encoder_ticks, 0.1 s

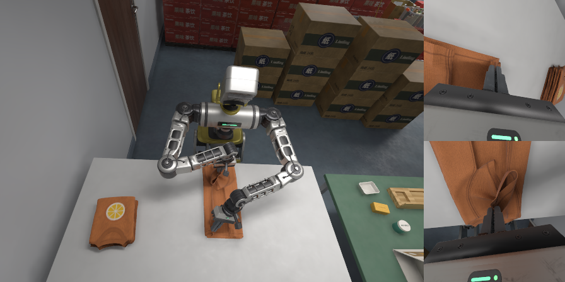R joints 81 15 -87 127 89 -99 102, 237 -25 879, -8 -10 -99, 19 -98 8, 3. L joints 78 17 -91 85 65 -53 80, 534 -60 844, 38 -43 -82, 0 -89 46, 2. Torso joints 353. Base. Camera 838 -180 1892, -62 9 -78, 2 99 10
2967,2215,1054,3489,3064,920,3203,3,2934,2240,1017,3015,2782,1450,2957,2,353,0,0,2048

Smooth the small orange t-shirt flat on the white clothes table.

2952,2181,1022,3461,3029,928,3196,6,2912,2262,1022,3025,2776,1486,2951,0,353,0,0,2048
